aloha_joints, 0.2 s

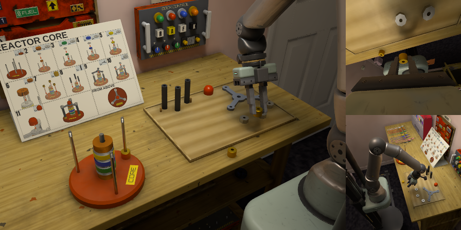R joints 3 15 -3 126 4 68 5, 329 -15 958, -46 10 -88, -23 -97 1, 23. Torso joints 500. Base. Camera -211 582 1479, 70 -42 -58, -51 -86 1
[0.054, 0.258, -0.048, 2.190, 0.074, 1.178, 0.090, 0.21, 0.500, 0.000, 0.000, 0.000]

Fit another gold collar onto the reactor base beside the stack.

[-0.021, 0.249, 0.003, 2.151, 0.128, 1.218, 0.190, 0.11, 0.500, 0.000, 0.000, 0.000]
